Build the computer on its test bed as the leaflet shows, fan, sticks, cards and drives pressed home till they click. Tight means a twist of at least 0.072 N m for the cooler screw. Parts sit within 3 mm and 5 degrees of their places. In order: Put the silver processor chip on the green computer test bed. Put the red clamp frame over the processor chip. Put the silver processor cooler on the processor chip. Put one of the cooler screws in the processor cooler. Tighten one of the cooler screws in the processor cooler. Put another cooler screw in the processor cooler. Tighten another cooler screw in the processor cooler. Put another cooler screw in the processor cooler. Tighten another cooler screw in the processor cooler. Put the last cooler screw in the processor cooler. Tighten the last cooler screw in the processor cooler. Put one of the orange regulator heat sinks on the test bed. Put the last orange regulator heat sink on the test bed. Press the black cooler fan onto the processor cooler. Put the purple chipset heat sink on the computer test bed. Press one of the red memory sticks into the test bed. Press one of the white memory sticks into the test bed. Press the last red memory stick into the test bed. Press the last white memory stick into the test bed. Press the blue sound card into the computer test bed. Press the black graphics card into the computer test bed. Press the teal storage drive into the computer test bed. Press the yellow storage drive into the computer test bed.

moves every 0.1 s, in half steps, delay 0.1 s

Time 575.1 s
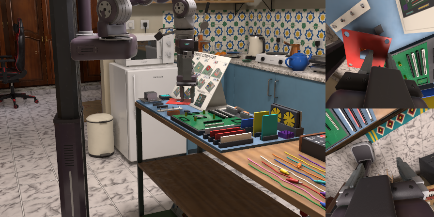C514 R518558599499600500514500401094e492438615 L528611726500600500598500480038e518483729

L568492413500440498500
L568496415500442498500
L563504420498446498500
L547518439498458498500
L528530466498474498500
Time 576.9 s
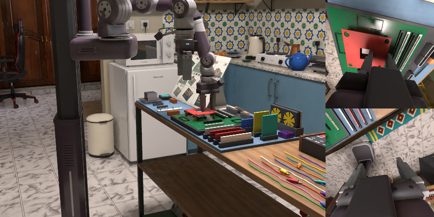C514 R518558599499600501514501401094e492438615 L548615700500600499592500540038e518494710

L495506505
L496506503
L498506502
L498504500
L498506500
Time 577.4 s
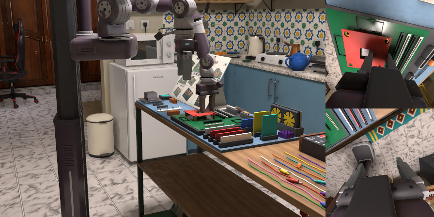C514 R518558599499600501514501401094e492438615 L548617701500600499592500540038e518496710

L498506500
hold
hold
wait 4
L496498501
hold
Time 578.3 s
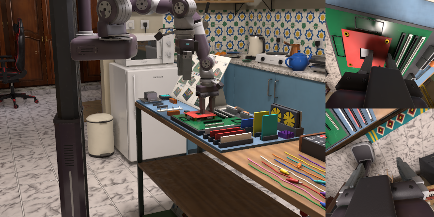C514 R518558599499600501514501401094e492438615 L548618701500600499592500540038e518497710

hold
hold
L498502502
L498506502502500500510
L498504500502500500507
L498500500500500500500
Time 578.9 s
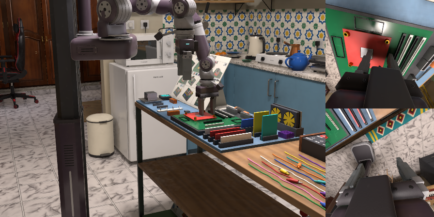C514 R518558599499600501514501401094e492438615 L548619701500600500592500540048e518498710

hold
hold
hold
L498484502
L495470505500502500500
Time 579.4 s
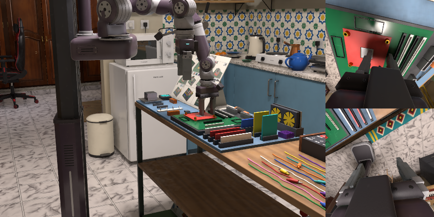C514 R518558599499600501514501401094e492438615 L548619700500600500592500540045e518498710

L482462524500510500500
L469464547500520500533
L453472571500528500500
L444484585500534502500
L441492590500536502500
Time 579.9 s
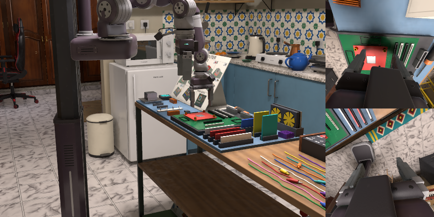C514 R518558599499600501514501401094e492438615 L540611712501600500597499524078e518487715

L439494592500536502500
L439494592500536500500
L439496592502538500500
Re498500500 L439496592500538500500e499492584
L441496592500538502500e494494589
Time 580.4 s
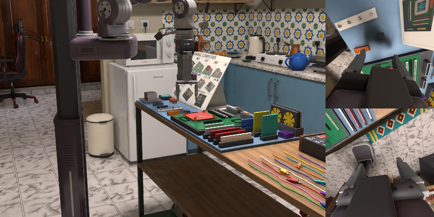C514 R518558599499600501514501401094e492438615 L525609736501600500599499489078e518482734

L441496593502538502500
L439496592502536502500
L439494592502536500500
L439494592502536500500
L439496592502538502500
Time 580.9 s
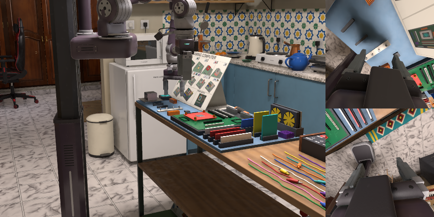C514 R518558599499600501514501401094e492438615 L510608760501600499590499456078e512480759

L439496592502538502500
L441494592502538502500
L439494592502538502500
L439494592502536502500
L441494590500536502500
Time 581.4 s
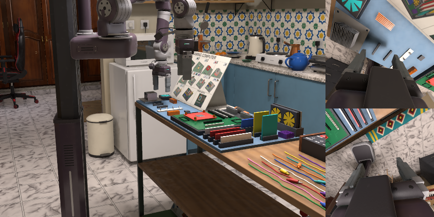C514 R518558599499600501514501401094e492438615 L494606784500600500569500428078e496479784

L441494592500538502500
L442494587502536500500
L450496575502530500500
L461496559502524500500
L479496535
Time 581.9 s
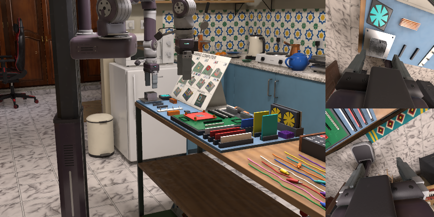C514 R518558599499600500514501401094e492438615 L480606806500600500544500410078e477478798

L495496513500504500500
hold
L500498502
hold
hold
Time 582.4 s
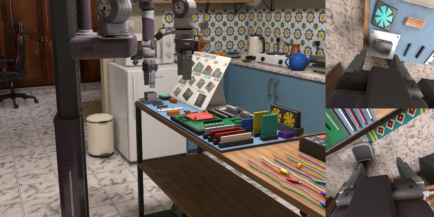C514 R518558599499600500514500401094e492438615 L479605809500600500540500408078e474478800

L504516491
L507534482
L505542485
L502542491
L502540498
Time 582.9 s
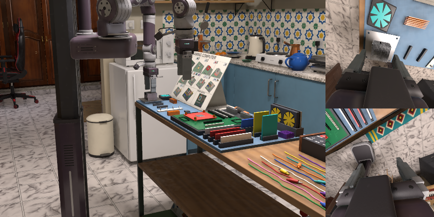C514 R518558599499600500514500401094e492438615 L480613807500600500540500408078e476484801

L500532500
L498518498
hold
L498498498
L498498498500500500460
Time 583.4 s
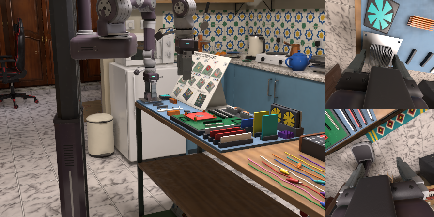C514 R518558599499600500514500401094e492438615 L480619807500600500540500408078e476491801

L498498498500500500460
L498498500500500500460
L500498500500500500460
L500498500500500500490
L500498500500500500490
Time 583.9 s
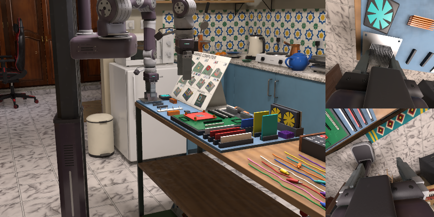C514 R518558599499600500514500401094e492438615 L480619807500600500540500408055e476491801

L498498498500502500490
hold
hold
hold
hold
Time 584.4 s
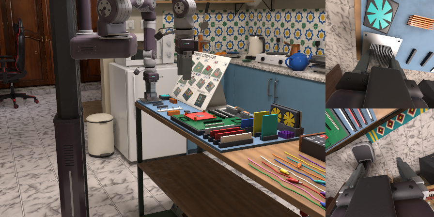C514 R518558599499600500514500401094e492438615 L480619807500600500539500408055e476491801

hold
hold
L500498498
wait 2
L499484496
L501470494
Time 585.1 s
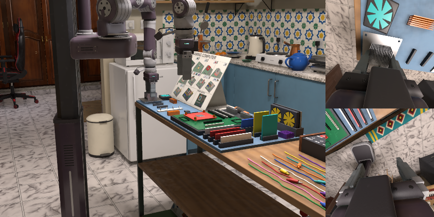C514 R518558599499600500514500401094e492438615 L480619807500600500539500408055e477491801

L511460473502510500500
L524458448500520500500
L538466425500530500500
L547478411500536500500
L552486406500538500500
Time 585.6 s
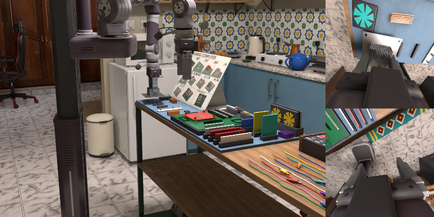C514 R518558599499600500514500401094e492438615 L485610797500600500527500404055e483482795

L552488406498538498500
L550490404498538498500
L548490405500538498500
L548490405498538500500
L550490404498540500500
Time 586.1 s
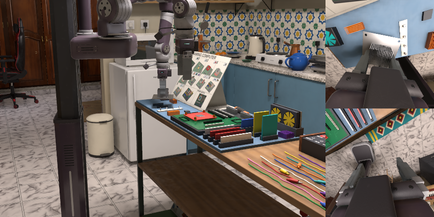C514 R518558599499600500514500401094e492438615 L498608772500600501492501400055e503480775

L550488404498540498500
L550488406500538498500
L550490406500538498500
L548490407498538498500
L548488407498538500500
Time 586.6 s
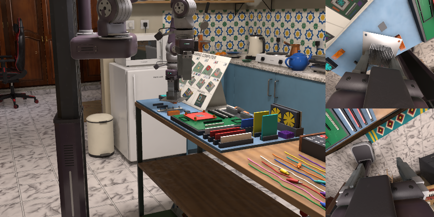C514 R518558599499600500514500401094e492438615 L512606747500600501457501410055e515478747

L550488406498540500500
L553490408500540498500
L551490408500538498500
L548488407500538498500
L549488409500538498500
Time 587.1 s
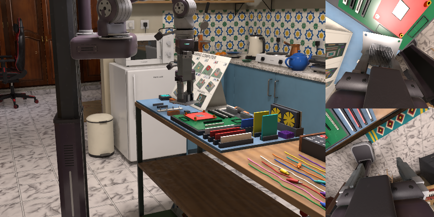C514 R518558599499600500514500401094e492438615 L525604722500600500428500430055e516476723

L550494406500538500500
L547500411500536500500
L538514433498528498500
L524526458498518498500
L511520482498510498500
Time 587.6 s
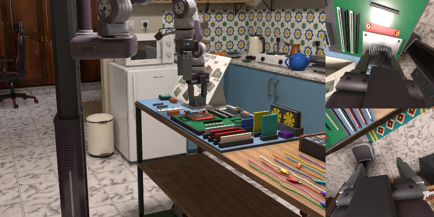C514 R518558599499600501514501401094e492438615 L537604699499600501410500457055e515481707

L501506496
hold
hold
hold
hold
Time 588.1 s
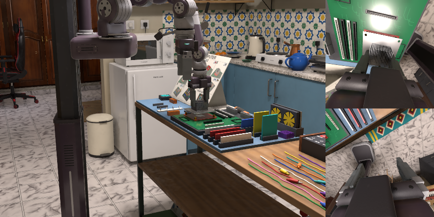C514 R518558599499600501514501401094e492438615 L539607696500600500408500461055e515484706

L500496502
L501496504
hold
hold
hold
L498506502
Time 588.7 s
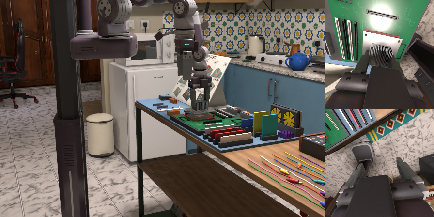C514 R518558599499600501514501401094e492438615 L539607697500600500408500461055e515484706

L498514502500498500500
L496512503
L496506503
L498504500
L498504500
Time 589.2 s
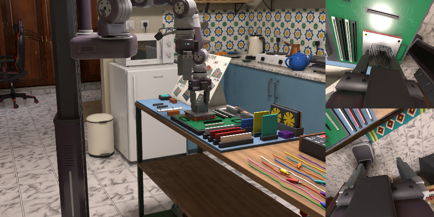C514 R518558599499600501514501401094e492438615 L539610697500600500408500460055e516487706

hold
hold
L498498502
hold
hold
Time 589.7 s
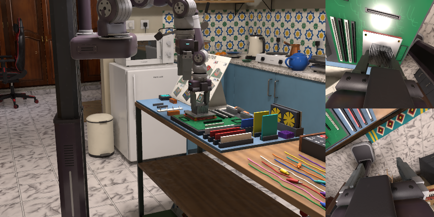C514 R518558599499600501514501401094e492438615 L539611697500600500408500460055e516488706

L496500503
hold
hold
L496502503500500500513
hold
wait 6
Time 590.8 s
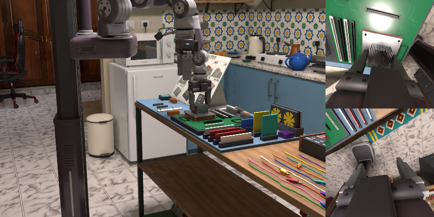C514 R518558599499600501514501401094e492438615 L539612697500600500408500460068e516488706

L498496500
hold
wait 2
L498488502
L496476503
L496466501
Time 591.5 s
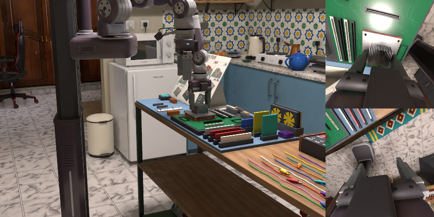C514 R518558599499600501514501401094e492438615 L539611697500600500408500460068e516487706

L493466506500498500500
L480468522500482500500
L462474544500464500460
L445490562500448500460
L433506575500438500468
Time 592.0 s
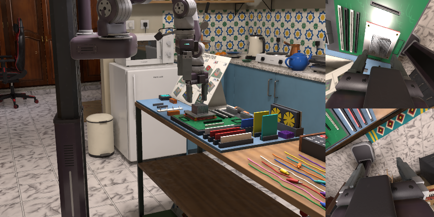C514 R518558599499600501514501401094e492438615 L535603701500600500415500448056e514478709

L430514579500434500500
L430516579500432500500
L430518579500432502500
L430518579500434500500
L428518580500434500500
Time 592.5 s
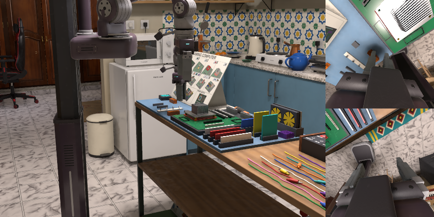C514 R518558599499600501514501401094e492438615 L517606722500600500460500408024e516478723

L428518580500432500500
L430518579500434502500
L432516577502436502500
L442514565502446500500
L457510550502458500500
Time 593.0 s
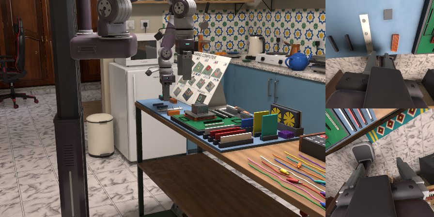C514 R518558599499600501514501401094e492438615 L499611743500600499521499402024e514485747

L475506528502476502500
hold
L498500500
hold
L498502500
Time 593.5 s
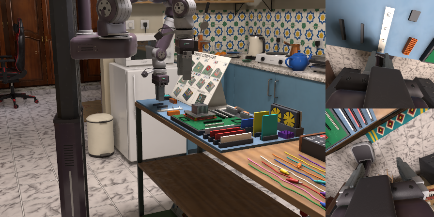C514 R518558599499600500514501401094e492438615 L493612749500600500540500408024e511487756

L499522496
L501544494
L501550496
L500542498
L498522498
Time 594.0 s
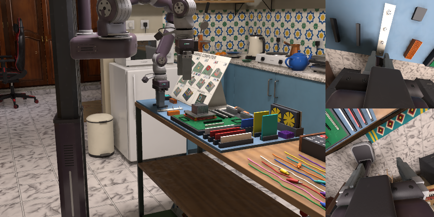C514 R518558599499600500514501401094e492438615 L494620748499600500540501408024e512495755

hold
L498498500500500498500
L498498500500500498476
hold
hold
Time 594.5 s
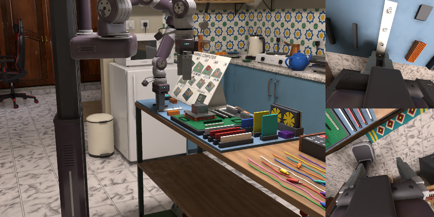C514 R518558599499600500514501401094e492438615 L493623748500600500540500408009e512498755

hold
hold
hold
L498482500
L499464496500498500500
L499458476500484500500
